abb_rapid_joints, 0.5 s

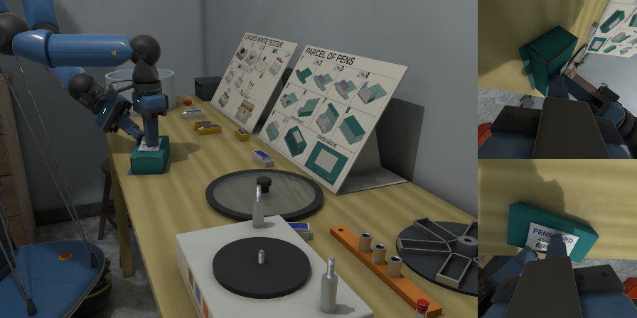R joints -7 27 63 0 -90 -37, 590 -151 60, 0 0 -100, 70 -72 0, 0. L joints -43 7 71 -48 -26 164, 542 -118 64, 82 -32 -48, 53 12 84, 0. Torso joints 765. Base. Camera 991 -1143 413, -17 92 -36, 98 18 -1
T_ROB_R: MoveAbsJ [-7.1,26.8,63.0,0.2,-89.8,-37.0], vmax, fine, tool0;
T_ROB_R: g_MoveTo 0.0;
T_ROB_L: MoveAbsJ [-43.1,6.8,71.2,-47.9,-26.0,163.6], vmax, fine, tool0;
T_ROB_L: g_MoveTo 0.0;
Set_torso [764.6];
Set_base [0.0,0.0,0.0];

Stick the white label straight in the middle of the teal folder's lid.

T_ROB_R: MoveAbsJ [-7.1,27.4,59.8,0.2,-87.1,-37.0], vmax, fine, tool0;
T_ROB_L: MoveAbsJ [-43.0,6.6,71.5,-47.5,-26.1,163.2], vmax, fine, tool0;
Set_base [0.0,0.1,0.0];
